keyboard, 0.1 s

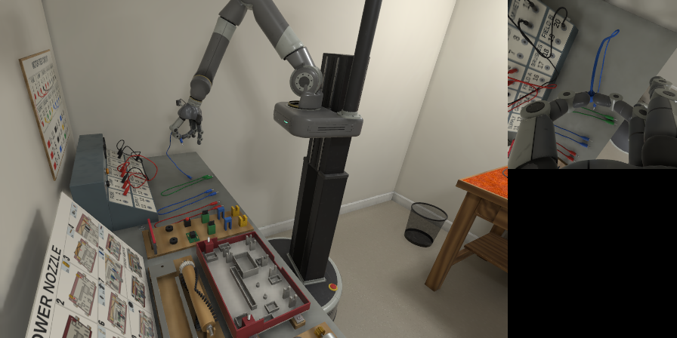R -318 428 1211, -37 93 0, 58 23 78, 4, tips 0 -16 159, 30 105 172, 0 11 161, -30 95 176. Base. Camera 609, 3 43 90, 100 -6 0

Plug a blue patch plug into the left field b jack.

> a8 r2 i2 q1 j3 x4
